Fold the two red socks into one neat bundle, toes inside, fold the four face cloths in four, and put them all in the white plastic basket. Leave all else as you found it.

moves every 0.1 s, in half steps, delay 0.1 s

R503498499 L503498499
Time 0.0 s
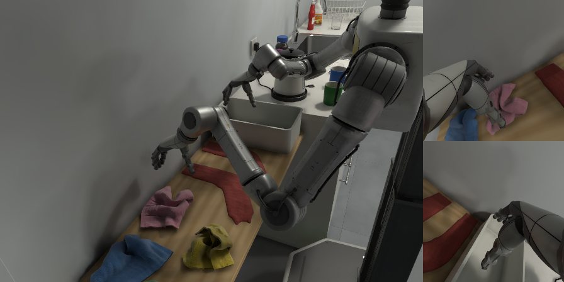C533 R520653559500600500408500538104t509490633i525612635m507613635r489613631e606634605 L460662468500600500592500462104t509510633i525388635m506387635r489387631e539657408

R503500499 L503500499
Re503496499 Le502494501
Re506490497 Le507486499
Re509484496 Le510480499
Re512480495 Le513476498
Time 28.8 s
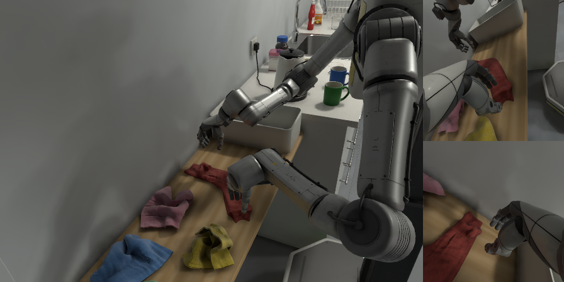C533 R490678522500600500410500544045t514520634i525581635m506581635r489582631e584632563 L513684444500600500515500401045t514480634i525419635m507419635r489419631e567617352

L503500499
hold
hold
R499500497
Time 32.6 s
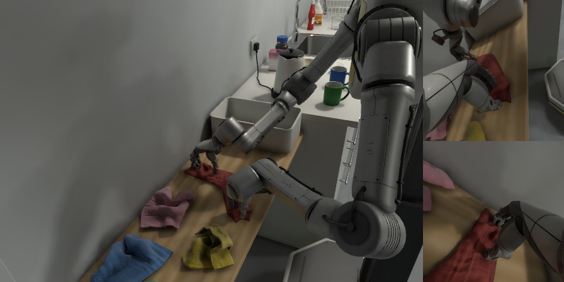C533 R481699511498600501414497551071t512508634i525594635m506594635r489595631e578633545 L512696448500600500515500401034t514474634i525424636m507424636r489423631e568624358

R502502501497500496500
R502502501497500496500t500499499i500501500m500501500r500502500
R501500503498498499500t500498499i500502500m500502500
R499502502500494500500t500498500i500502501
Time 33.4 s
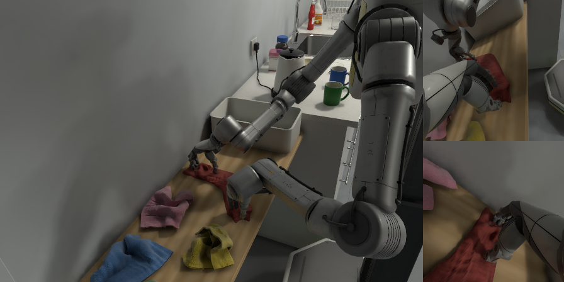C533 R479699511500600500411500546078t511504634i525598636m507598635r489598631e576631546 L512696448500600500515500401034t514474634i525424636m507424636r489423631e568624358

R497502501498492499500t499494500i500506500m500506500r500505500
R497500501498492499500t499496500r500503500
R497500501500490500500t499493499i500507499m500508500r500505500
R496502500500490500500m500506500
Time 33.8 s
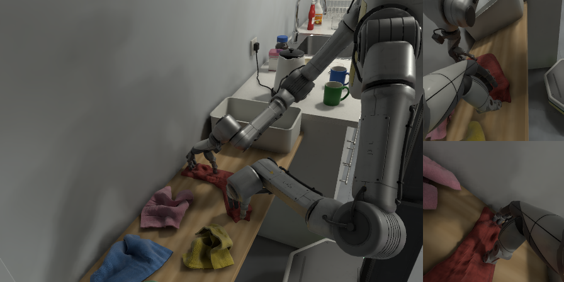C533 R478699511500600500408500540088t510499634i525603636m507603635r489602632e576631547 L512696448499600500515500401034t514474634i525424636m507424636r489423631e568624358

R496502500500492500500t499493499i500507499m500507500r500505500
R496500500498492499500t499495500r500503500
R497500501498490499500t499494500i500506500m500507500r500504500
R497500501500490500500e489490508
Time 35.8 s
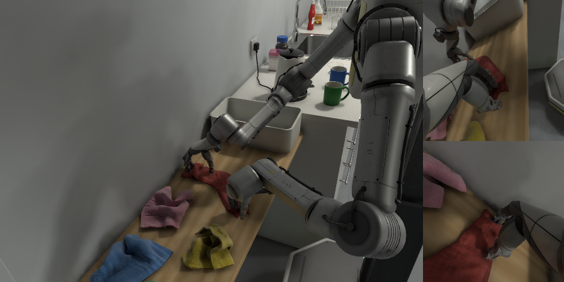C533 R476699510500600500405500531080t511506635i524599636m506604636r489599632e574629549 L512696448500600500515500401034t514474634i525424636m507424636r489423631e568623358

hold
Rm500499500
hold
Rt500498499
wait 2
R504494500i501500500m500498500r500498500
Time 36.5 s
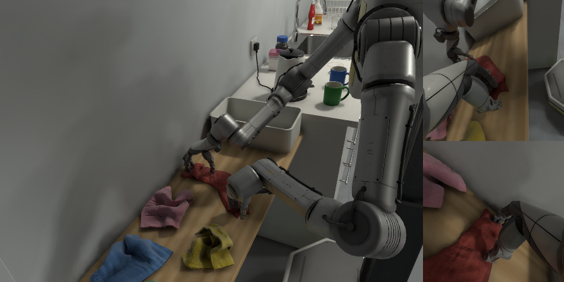C533 R476699510500600500405500531083t511503634i524600636m506604635r489597632e574629549 L512696448500600500515500401034t514474634i525424636m507424636r489423631e568623358

R504484500499500497500t500500501
R506474501i500499500m500498500
R506464501t500501500
R510462503500502500500t499496500i500504500m500502500r500508500
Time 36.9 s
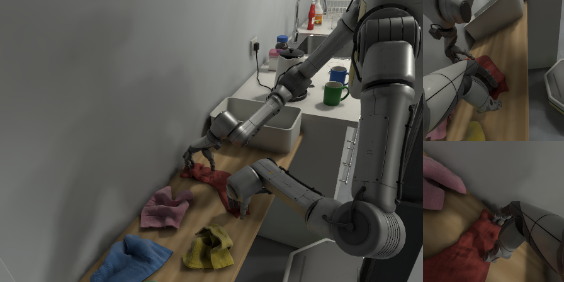C533 R477695510501600500405501531082t511503634i525599636m506602635r489596632e574629551 L512696448500600500515500401034t514474634i525424636m507424636r489423631e568623358

R511462504t499496499i500504500m500501500
R516466509t499494500i500506500m500504500r500509500
R518468517t500499500i500499500m500499500r500501500
R523470524t500502500i500499500m500499500
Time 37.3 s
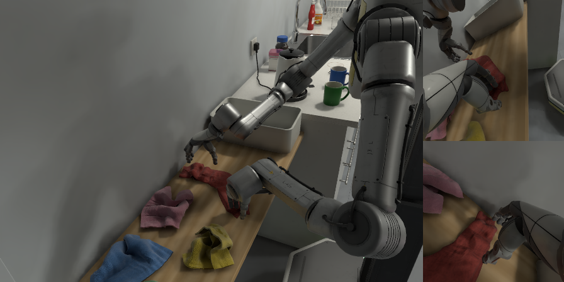C533 R479688512500600500405501532091t510497634i525605636m506604635r489605632e576629556 L512696448500600500515501401034t514474634i525424636m507424636r489423631e568623358

R528472529t500510501i500494501m500496500r500493500e513498539
R534476534t500500499i500499500m500498500r500499500
R535480540t500501500i500497500m500496500r500497500
R536484543t500502499i500495499m500495500r500496500
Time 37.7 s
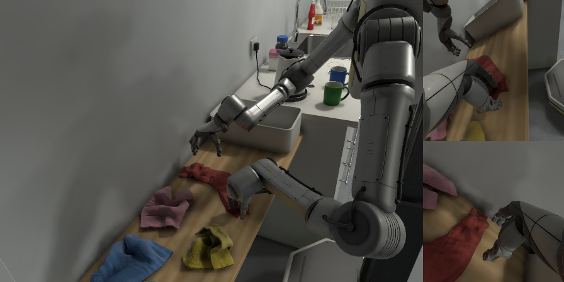C533 R486683519500600500405500532083t510501634i525600636m506601635r489601632e581630564 L512696448500600500515500401034t514474634i525424636m507424636r489423631e568623358

R536488543t501507500i500491500m500494500
R531492535t502510500i500490500m500495500r500493500
R524496527t501504500i500495500m500495500r500496500
R515498518t501504500i500497500m500495500r500496500
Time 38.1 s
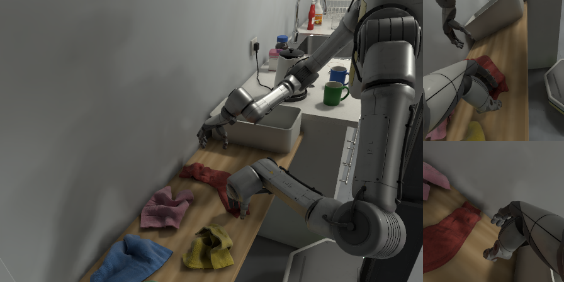C533 R492681526500600500405501532066t512510634i525590636m506594635r489593632e588630571 L512696448500600500515500401034t514474634i525424636m507424636r489423631e568623358

Rt501503500m500495500r500496500
Rt500508500i500495500m500498500
Rt500500501i500499500r500500499
Rt500501500i500499500m500499500r500499500
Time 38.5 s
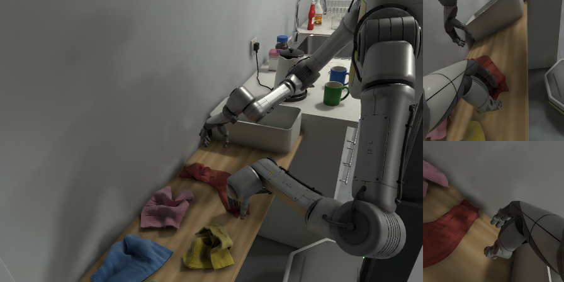C533 R492681527501600500405501532057t513515634i525587636m506590635r489590631e588630572 L512696448500600500515500401034t514474634i525424636m507424636r489423631e568623358

Rt500498500i500502500
hold
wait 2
L503498506500498500500
L504496514498496499500
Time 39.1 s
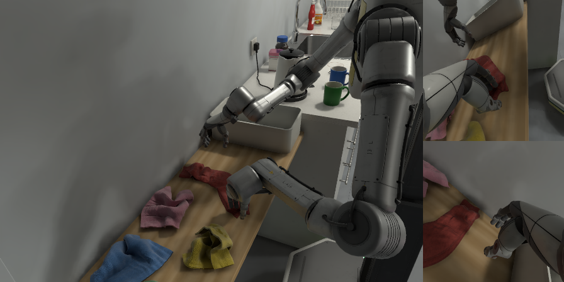C533 R492681527501600500405501532059t512513634i525588636m506589635r489589632e588630572 L512696448500600500516500401034t514474634i525424636m507424636r489423631e568624358

L504496518498492499500
L505496521500490500500
L505496521500488500500
L503498520500490500500
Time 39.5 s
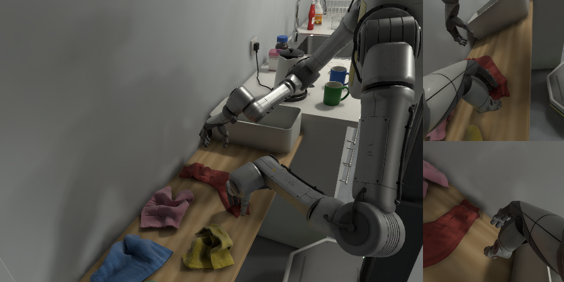C533 R492681527501600500405501532059t512513634i525588636m506589635r489589632e588630572 L513695452500600500522500402034t514474634i525424636m507424636r489423631e570628362

L502502517500492500500
L500508512
L501510507499498502500
L502510505499498502500
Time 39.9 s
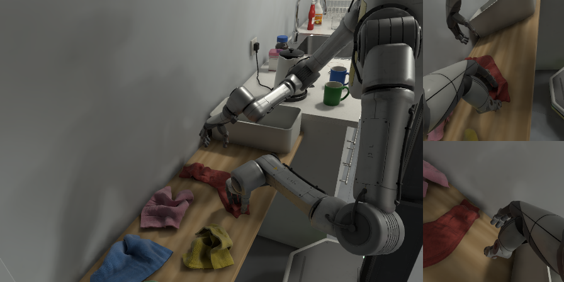C533 R492681527501600500405501532059t512513634i525588636m506589635r489589632e588630572 L512697455500600500526500403034t514474634i525424636m507424636r489423631e572630365

hold
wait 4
L502500501
hold
L502502501m500499500
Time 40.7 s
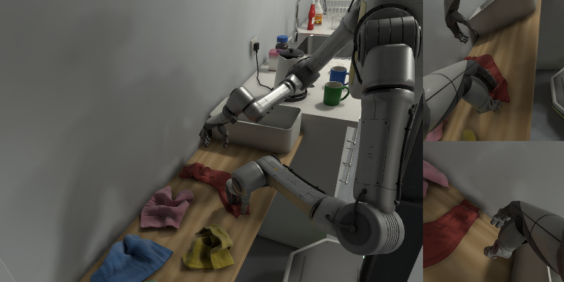C533 R492681527501600500405501532059t512513634i525588636m506589635r489589632e588630572 L512698455500600500527500404034t514474634i525424636m507424635r489423631e572631365

hold
hold
Li501499499m500499500
L503502499
hold
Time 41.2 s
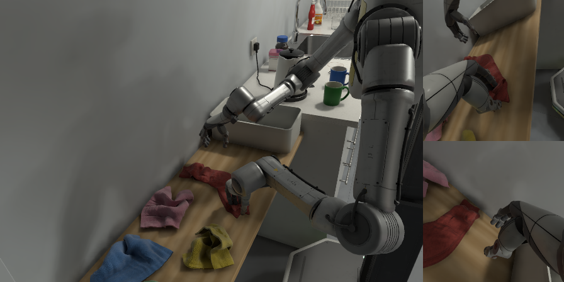C533 R492681527501600500405501532059t512513634i525588636m506589635r489589632e588630572 L512698455500600500527500404034t514474634i525424635m507424635r489423631e572631365

L504500502t500498500i500502500m500502500r500503500
L503500504t500495499i499501500m500501500r500505500
L502502505t500499500i500498501m500499501r500502500
L501500507t500497500i500501501m500502501r500502500
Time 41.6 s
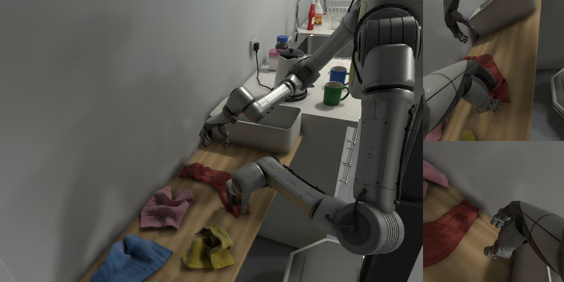C533 R492681527501600500405501532059t512513634i525588636m506589635r489589632e588630572 L512699455500600500527500404030t515471634i525425635m506425635r489426631e572631366

L501500507t500497501i500503501m500504501r500504500
L501500507t501496500i500504500m500504500
L501500507t501495500i500505500m500505500r500505500
L501502507t501496500i500505500m500504500r500504500
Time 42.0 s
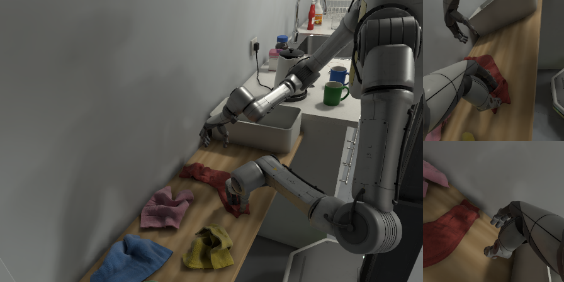C533 R492681527501600500405501532059t512513634i525588636m506589635r489589632e588630572 L512699456500600500526500404023t515469635i525429635m506430635r489430631e572632367

L502500505t501495500i500505500m500504500r500505500
L502500505i500505500m500504501
L502502505t501489497i499506499m500502500r500505500
L501502507t502477492i498512496m500506498r500505500
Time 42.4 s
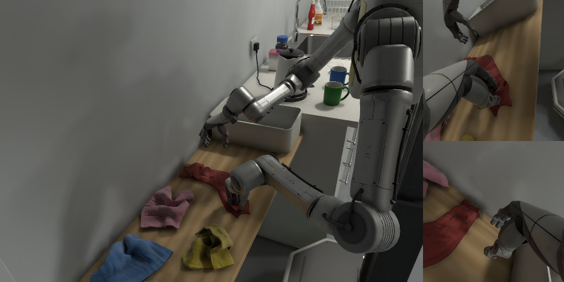C533 R492681527501600500405501532059t512513634i525588636m506589635r489589632e588630572 L512699458500600500527500404010t517462634i525436635m506436635r489436632e571632368

Lt504468485i498518493m500509496r500505500
L500500504t502476488
L502500505t502477489
L502502505t502477489i497515494r500502500
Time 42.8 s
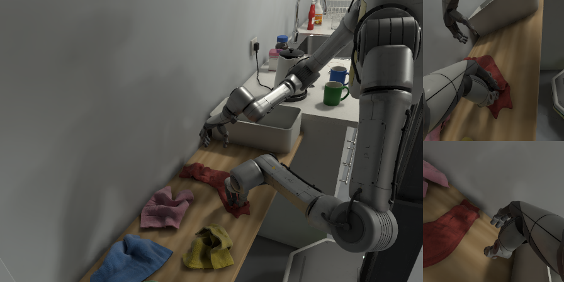C533 R492681527501600500405501532059t512513634i525588636m506589635r489589632e588630572 L511699459500600500527500404000t518452631i526439634m507441633r489440632e571633369

Lt502477488m499505498
Lt502477488i496517493m499506498r500502500
Lt502477488
Lt502477488
Lt502476488m500505498r500501500
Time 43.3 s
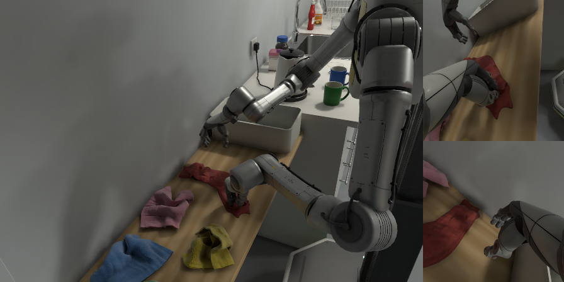C533 R492681527501600500405501532059t512513634i525588636m506589635r489589632e588630572 L511699459500600500526500404000t518451631i524439635m506442633r489443632e571633369

Lt502476488
Lt502476488
L502500501t502476488i498518493m500506498
R504498502 L501496503t502476488
R504498505 L500492504498500499500t502476487r500501500
R504498509 L500484509496500498500t502475487i496518492m500506497r500502500
R506500510 L498480512494500499500t502475487
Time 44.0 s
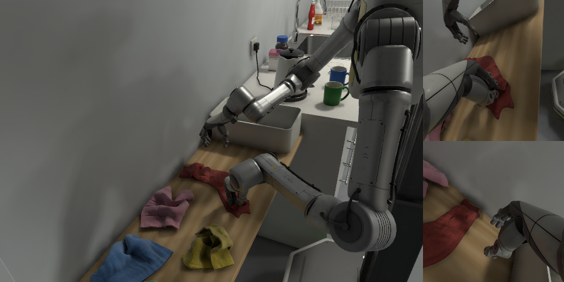C533 R493681527501600500405501532059t512513634i525588636m506589635r489589632e589630572 L511698460501600499527499404000t519451631i526440635m506443634r489444632e570633369

R506500510 L498478517494500499500t502475487
R508498511e500494512 L497478519492500498500t502475487i496519492m500507497
R506498510 L495478522492498498500t502475488
R507498508 L494480524492500498500t502475488
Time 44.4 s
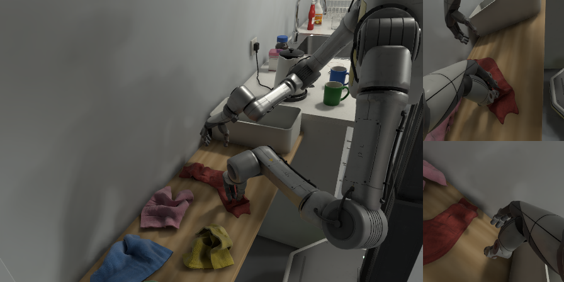C533 R493681529501600500405501532059t512513634i525588636m506589635r489589632e589630574 L510694463502600494527493404000t519451631i524439635m506443634r489445632e566634373

R507498508 L494480527494500499500t502475487
R506498510 L494482527492500498500t502475487i498521491
R504498509 L495484529492500498500t502475487m499508496r500501500
R505500507 L495488529492500498500t502475487
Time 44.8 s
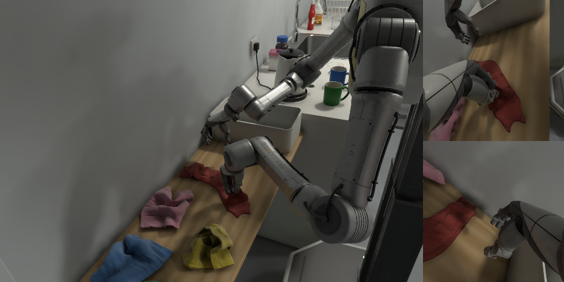C533 R494681531501600500405501532059t512513634i525588636m506589635r489589632e590630575 L509691467503599489527489404000t519450632i523438636m506443634r489445632e562635377

R505500507 L494492528492500498500t503475487
R505498507 L494494528492500498500t502475487
R505498507 L496500528492500498500t502475487
R506498506 L494504527492500498500t502475487
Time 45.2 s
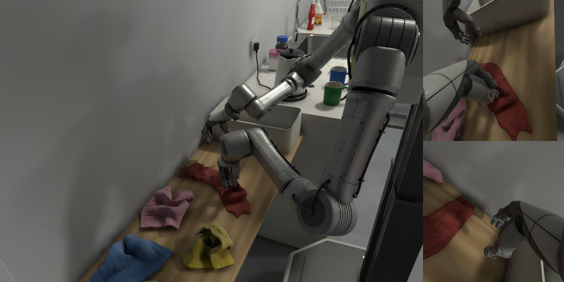C533 R495681533501600500405501532059t512513634i525588636m506589635r489589632e591630577 L507689474505598483527482405000t519449632i523438636m506447632r489446632e555637385

R506498506 L494506528490500497500t502475487
R505498507 L494510528490500497500t502475487
R505498507 L495512529489500499500t502475487
R505498507 L494512527489500499500t502475487
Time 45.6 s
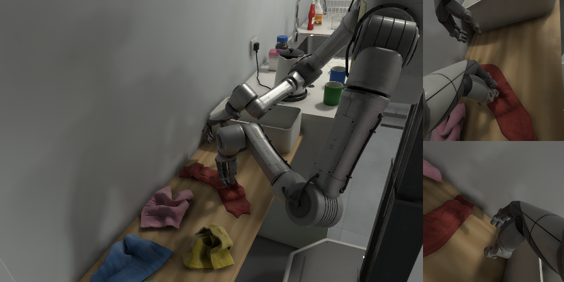C533 R495681534501600500405501532059t512513634i525588636m506589635r489589632e592630578 L506691479507597476526475407000t519449632i523438636m506447632r489446632e550638394

R505498507 L495512525492500498500t502475487
R503498506 L496514520492500498500t502475486
R504498505 L498516517494500499500t502476486i498523490
L498514517496500500500t502476486
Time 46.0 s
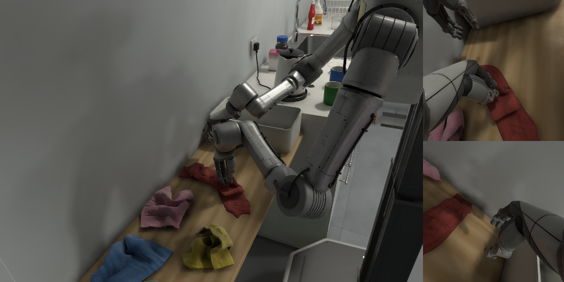C533 R496681535501600500405501532059t512513634i525588636m506589635r489589632e593629578 L504694484509595469526468409000t519449632i523438636m506447632r489446632e547639401

R504498502 L499512511496500500500t502476487
R504498502 L501508507t502475487
Lt502475487
R502498501 L502500501t502475487
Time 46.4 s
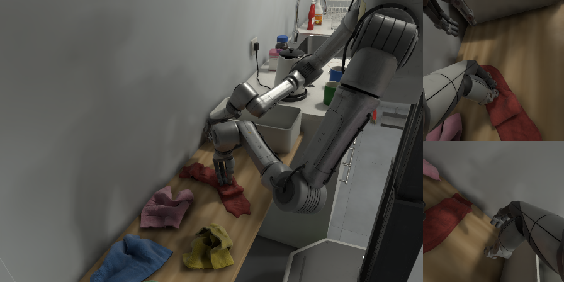C533 R496681536501600500405501532059t512513634i525588636m506589635r489589632e593629579 L504697486509594467526466410000t519449632i523438636m506447632r489446632e546639403

Lt502475487
Lt502476487
Lt502476487
Lt502476487
L502496501t501481490i499519492m500501499r500498500
L502494501t499498498i500507497m501493502r499492500
L502494501t497514502i500497499m501491502r500490500
L501496498t497519503i499494499m501490502r500486500
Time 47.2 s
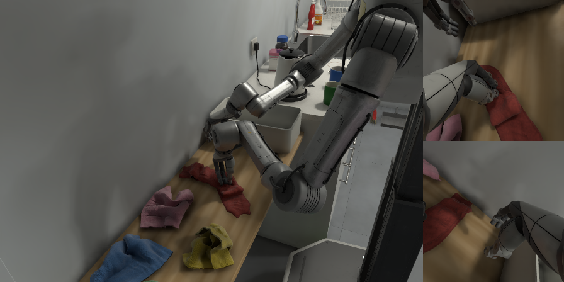C533 R496681536501600500405501532059t512513634i525588636m506589635r489589632e593629579 L504696486509594467526466410000t519449631i526437636m506444633r489442631e546639404

Lt496520503i500493500m500489502r500491500
Lt498510501i500495500
Lt500502500
hold
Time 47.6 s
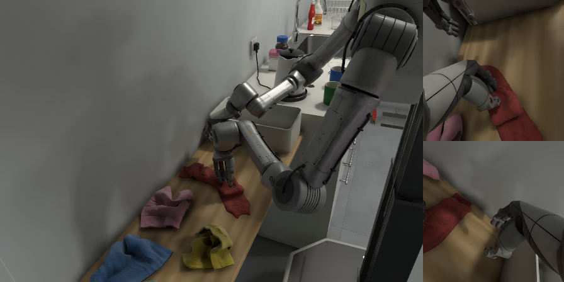C533 R496681536501600500405501532059t512513634i525588636m506589635r489589632e593629579 L504696486509594467526466410021t515469634i525431635m506432635r489431631e546639403

hold
L503490499503500499500
L503480499504500500500t500502500i500498500m500498500r500498500
L504470497506502501500t499505500i500496500m500495500r500495500
L504468497510502503500
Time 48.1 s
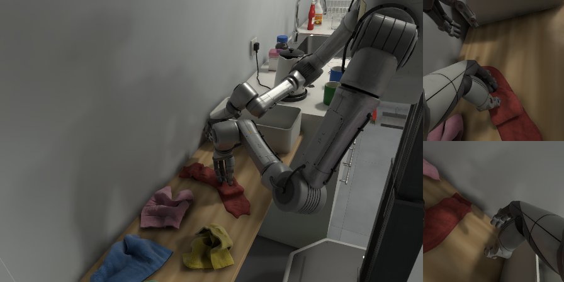C533 R496681536501600500405501532059t512513634i525588636m506589635r489589632e593629579 L504694486509595469526468409022t515468634i524430635m506430635r489430631e546639402

L504472493511500504500
L506480485511500504500
L510484474511500504500
L513488464514500503500
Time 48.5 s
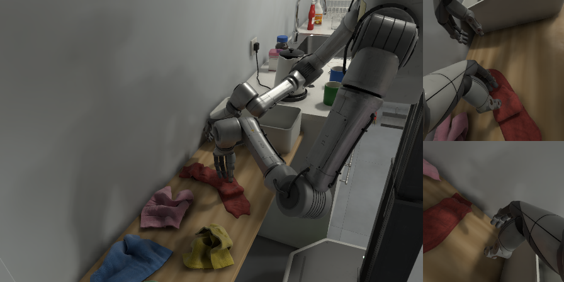C533 R496681536501600500405501532059t512513634i525588636m506589635r489589632e593629579 L504689484506597477526476406029t515472634i524427635m506426635r489426631e550638395

L515490456514500503500
L516492450514500503500
L517494448514500503500
L515496447511500504500
